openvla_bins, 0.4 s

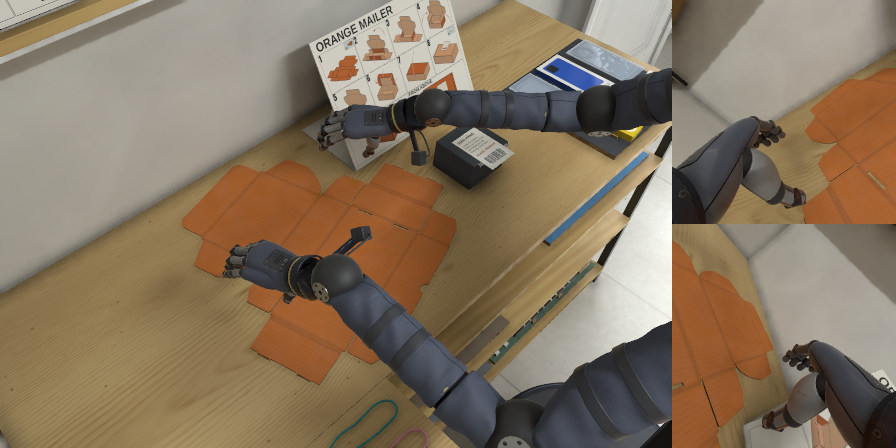R 20 -160 1323, -35 33 88, -94 -15 -32, 84, tips 15 -3 124, 21 97 125, 4 97 125, -12 97 122, -28 97 106. L -120 93 1050, -25 46 85, 77 63 -11, 84, tips 15 3 124, 21 -96 125, 4 -96 125, -12 -97 122, -28 -97 106. Base. Camera 1855, 0 -65 -76

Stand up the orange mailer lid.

128 129 131 128 128 128 224 128 128 128 128 128 128 128 128 128 128 128 128 128 128 128 87 128 172 135 122 141 223 128 128 128 128 128 128 128 128 128 128 128 128 128 128 128 128 128 128
